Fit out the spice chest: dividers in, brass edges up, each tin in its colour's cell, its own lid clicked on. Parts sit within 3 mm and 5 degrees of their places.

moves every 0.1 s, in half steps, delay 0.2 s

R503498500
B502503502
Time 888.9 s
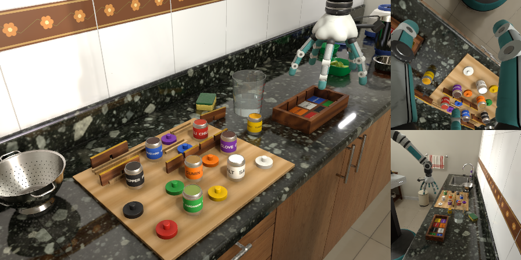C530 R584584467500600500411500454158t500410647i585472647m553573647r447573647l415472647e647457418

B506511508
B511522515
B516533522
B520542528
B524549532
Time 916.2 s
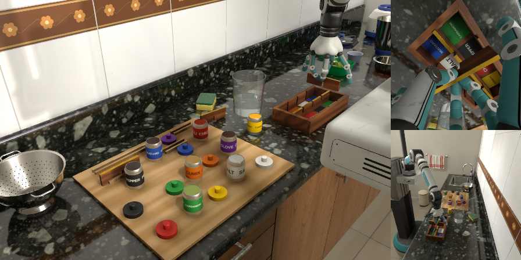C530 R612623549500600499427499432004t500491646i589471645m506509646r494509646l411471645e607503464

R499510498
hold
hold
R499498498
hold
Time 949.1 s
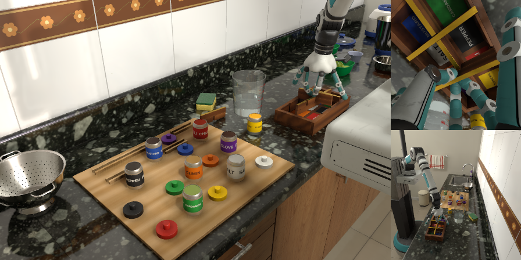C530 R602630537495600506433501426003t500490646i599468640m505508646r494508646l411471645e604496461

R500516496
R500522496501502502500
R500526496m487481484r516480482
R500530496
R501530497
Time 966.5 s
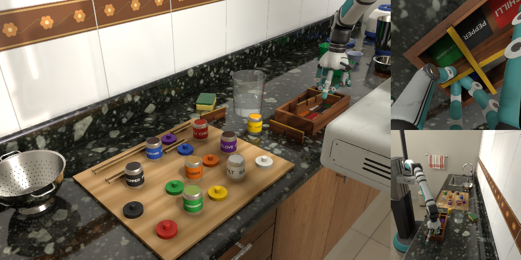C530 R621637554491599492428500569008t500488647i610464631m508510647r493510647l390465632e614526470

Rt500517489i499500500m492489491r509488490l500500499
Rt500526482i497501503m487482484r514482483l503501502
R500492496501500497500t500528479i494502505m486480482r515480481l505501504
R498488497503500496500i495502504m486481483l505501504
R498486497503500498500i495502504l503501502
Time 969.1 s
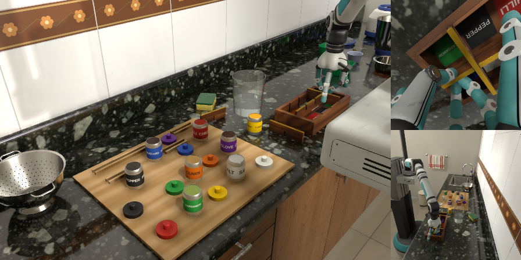C530 R620637554500600499428500569004t500491646i596469642m506508646r495508646l411471645e612518469

R499504498502500499500
R501502497
Rm488481485r514479482
hold
hold
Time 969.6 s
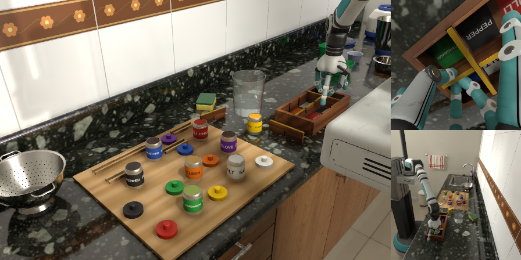C530 R620639553500600500428500570004t500491646i596469642m506508646r494508646l411471645e612520469

R499494498t500514491m494490493r508489492
Rt500501500m499500500r500499500
Rt500499500m500501500r500501500
hold
Rt500500499m500500499r500500499
R501496497t500500499m500500499r500500499
R501488497t500496499i501500499m502503499r497503499l498500499
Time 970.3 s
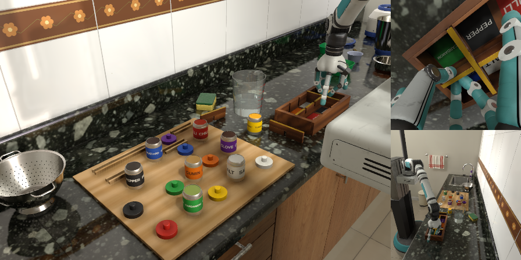C530 R620639554500600500428500570008t500488647i596469642m507510647r493510647l411471645e612519469

R500478496t500493499i509497494m503504500r497504500l489496494
R494474494i513496491r497504500l484495491
R489476492501500502500t500497501i513496490m502503501l485495490
R475482489504500503500i508497493l488496491
R463492482505500504500i506498494r499501500l491497493
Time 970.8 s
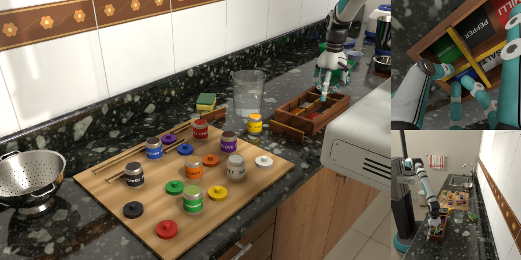C530 R619634553499600500428499570019t500481646i606465635m510514646r490514646l397466637e611515468

R462498480505500504500i504499496
R471504484i504499496l497499497
R484502491501500502500i502499498
R495500496501500502500l498499498
Rl496499496
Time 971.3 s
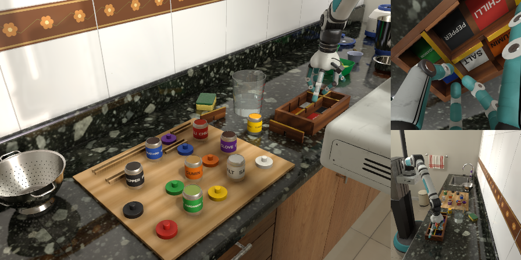C530 R611634550497600503428496569020t500481647i608465633m511515647r489515646l389464631e608510467

Ri504499496l496499496
Rl498499498
R498502497l498499498
R498506497
R501508497l499500499
R501508497
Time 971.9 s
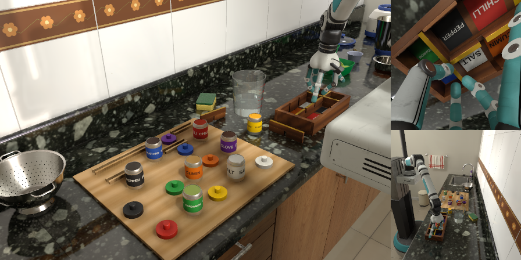C530 R611634550496600504428495569021t500481647i608465634m511515647r489515646l388463630e608510467

R501510497
R501510497t500499500
R499504498
R499500498t500498501
R499494498t500498501
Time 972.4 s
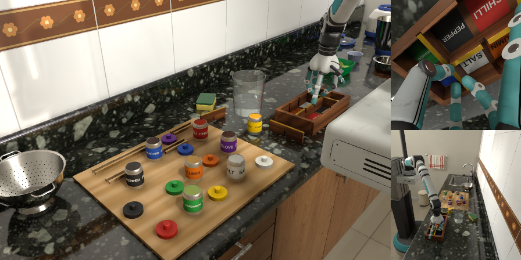C530 R611636550497600504428495570019t500483646i608465634m511515647r489515646l387463629e608511467

R501490497t500498501
hold
R500494496t500500501
Rt500501500
hold
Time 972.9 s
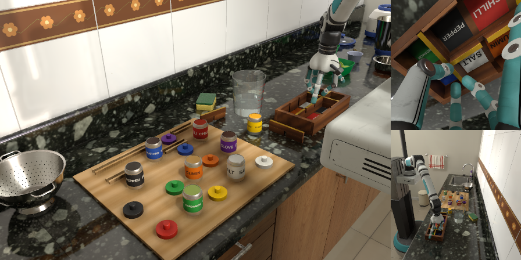C530 R611635550496600504428495569021t500481647i608465634m511515647r489515646l387463629e608510467

R501496497
R500488496500496500500
R495480491500492500500
R483472477502482499500
R470468462502472499500
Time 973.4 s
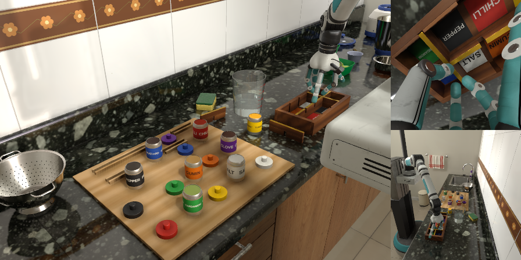C530 R611634549496600503427495568020t500482647i608465634m511515647r489515646l387463629e608509466

R458472448501460497500
R449480437500450496500
R444486433500442496500
R443490431499436498500
R443494431499436498500
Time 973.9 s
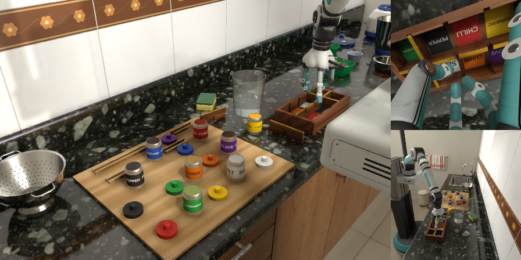C530 R600628537498600503407497538020t500482647i608465634m511515647r489515646l387463629e603496461

R444496433499436498500
R444498433498436497500
R443500431498436497500
R442502429499436498500
R444506428499440498500
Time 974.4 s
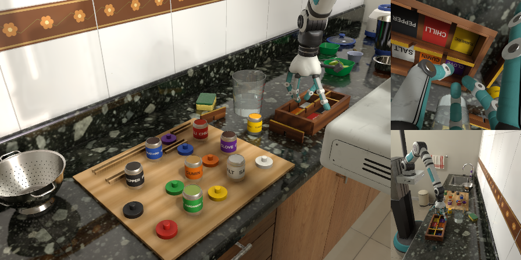C530 R584627518499600501403499476020t500482647i608465634m511515647r489515646l387463629e594486454

R448510435499450498500
R456512445498460501500
R470514462498474501500
R486514478500486500500
R495508491500494500500
